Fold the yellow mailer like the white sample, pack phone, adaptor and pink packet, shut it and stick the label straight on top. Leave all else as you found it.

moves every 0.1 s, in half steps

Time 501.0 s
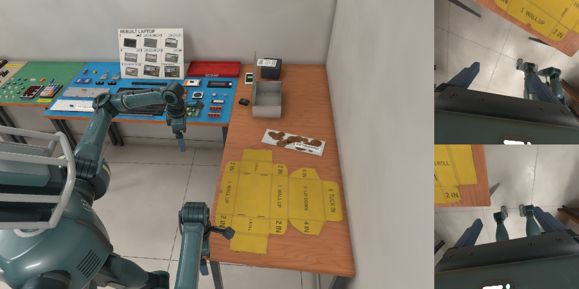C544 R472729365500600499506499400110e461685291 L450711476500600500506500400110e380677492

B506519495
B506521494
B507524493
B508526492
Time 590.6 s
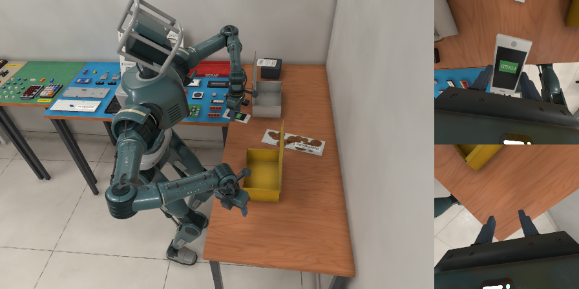C544 R499741411516598508583491445050e420677381 L503745545494600503454500411059e500678619

L522504420496538497500e556494423
L522504420498536500500e550492420
L522502420498536500500e544498419
Re500504500 L522502418496538497500e536500420
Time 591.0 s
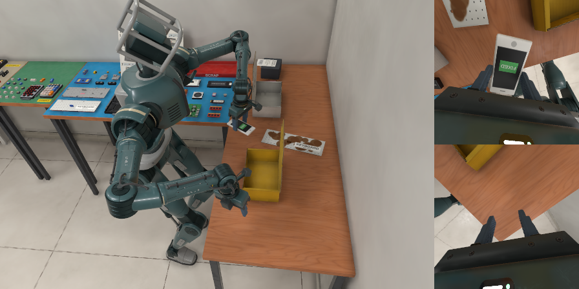C544 R499741411516598509583491445050e421676381 L508745527495600503431499427059e511678602

L522504418496538497500e530500417
L520504420498536500500
L522502418498536500500
L522502420496536497500
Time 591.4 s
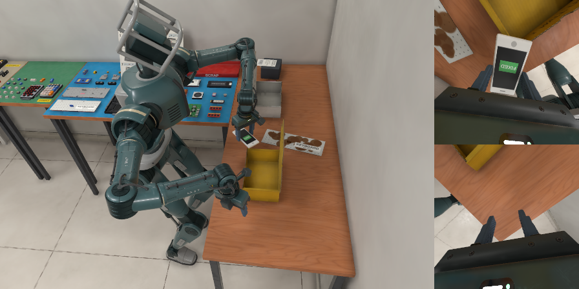C544 R499741411516598508583491445050e420677381 L513747510496600503414498449059e517678584

L522502418496538497500
L522504420496536497500
L522504418496536497500e502502419
L522502418496536497500
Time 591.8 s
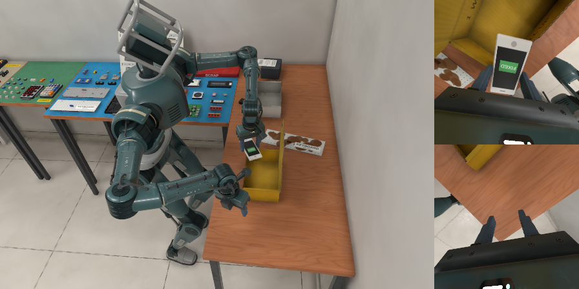C544 R499741411516598508583491445050e420677381 L518747492498600502403499475059e518680567

L522502418498538498500
L520502418498538498500
L520502418496538497500
L519510422496536499500
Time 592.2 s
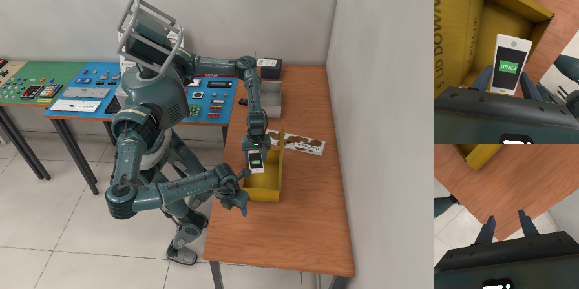C544 R499741411516598508583491445050e420677381 L522748475499600501400499503059e516682550

L517540440498528500500
L512570459498518498500e482538455
L507588481498508498500e486544470
L503590494e488548482
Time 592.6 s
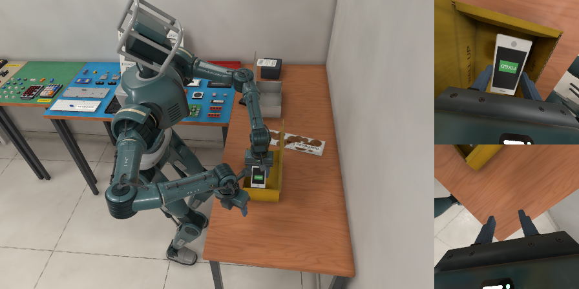C544 R499741411517598509583491445050e420677381 L524763467500600500401500514059e512690539

L502576500e491542493
L500556502e493532493
L500528502e496516497
L500510500500500500514e498502500
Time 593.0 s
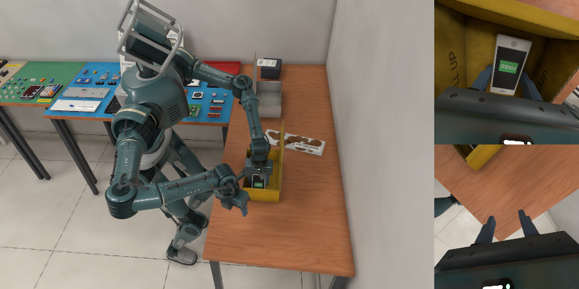C544 R499741411517598509583491445050e420677381 L524773467500600500401500514059e510697538

L500500500e500498500
hold
hold
hold
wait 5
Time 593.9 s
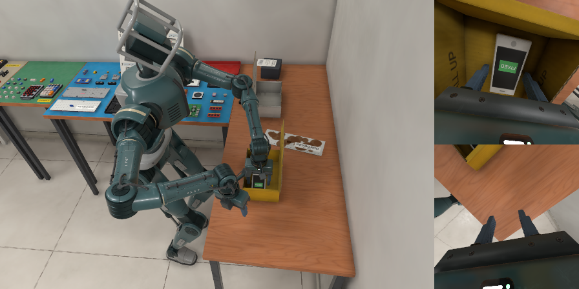C544 R499741411516598509583491445050e420677381 L524773467500600500401500514073e510697538

L500456502
L500412502
L499394508500498500500
L495404520500494500488e516442529
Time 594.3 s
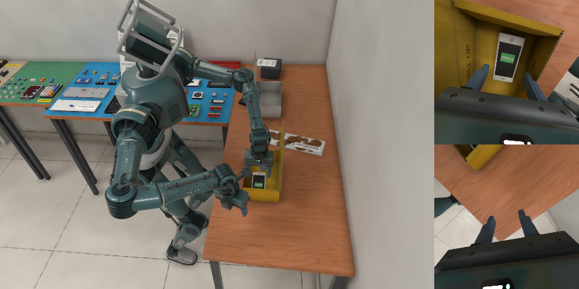C544 R499741411517598509583491445050e420677381 L524758468500600500401500514073e513689541

L489426549502488500500
L483450576502480502500
L478474596502474502500
L477490602502472500500
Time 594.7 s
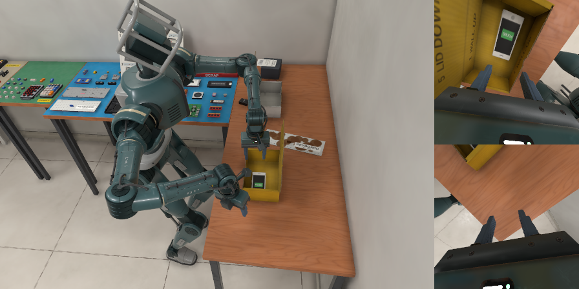C544 R499741411516598509583491445050e420677381 L521746482500600500400500500061e517681556

L477498604502472500500e508488596
L477500604502472502500e502488599
L475500603502472502500e494486596
L475500603504472503500
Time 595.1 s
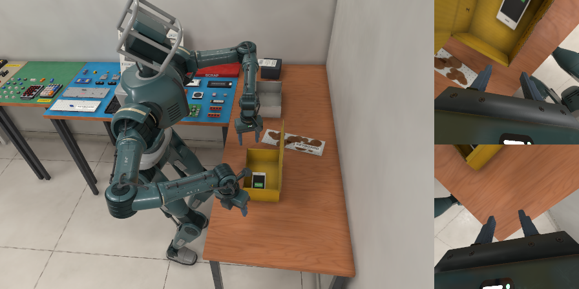C544 R499741411517598509583491445050e420676381 L515746504500600500402500480061e518678577

L477498604504470503500
L477496602502470502500
L475500601502472500500
L477498602502472500500
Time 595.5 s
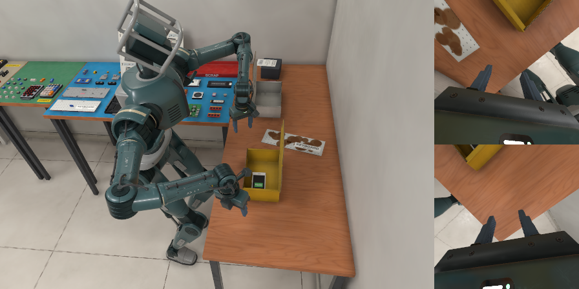C544 R499741411517598509583491445050e420677381 L510745526499600501409500459061e512678599

L477496602502472502500
L477498602502472502500e437496598
L477498602502474500500e425500596
L481498602502474500500e414508595
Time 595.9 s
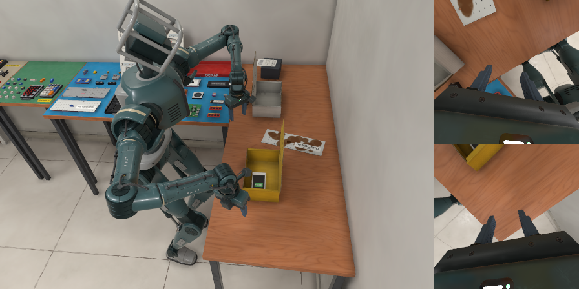C544 R499741411517598509583491445050e420677381 L505744548498600501419500441061e498678621

L485500603502476500500
L491502602500478498500
L495506602498480498500
L501508601496482497500
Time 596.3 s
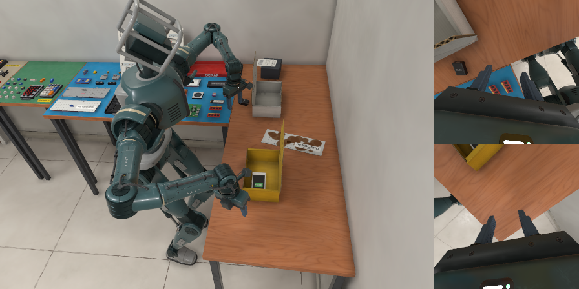C544 R499741411517598509583491445050e420677381 L502745571499600501430500428061e474682639

L510508600497484495500
L516508599497484493500
L518510600497484493500
L522512600497486493500e416518508
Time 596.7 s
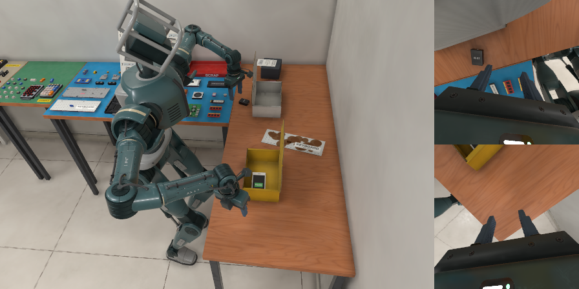C544 R499741411517598509583491445050e420677381 L505747593503600497439500420061e450686646

L524512600497486493500e427520504
L523510594495486493500
L512506558
L503502521
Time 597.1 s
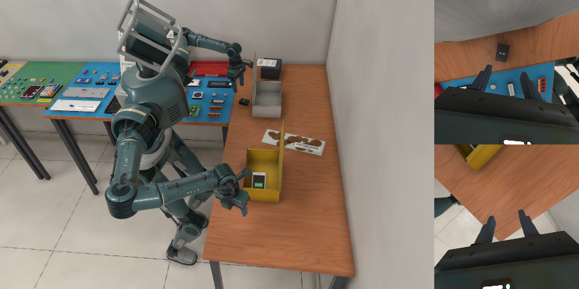C544 R499741411517598509583491445050e420677381 L508749611507600495446499416061e437689647

hold
hold
hold
hold
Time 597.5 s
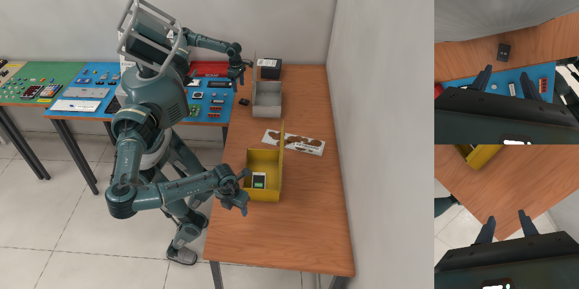C544 R499741411516598509583491445050e420677381 L508749611507600495446500416061e437688647

L516538500499498496500
L530576500495496493500
L528590500495496493500
L520582501e533502499
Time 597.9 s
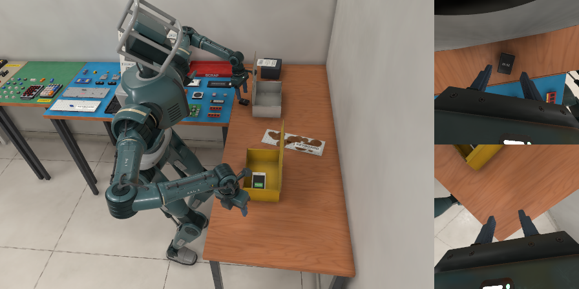C544 R499741411516598509583491445050e420677381 L513764611511599493448500415061e442687647

L512568500e533502499
L508550499
L502528500
L500508500
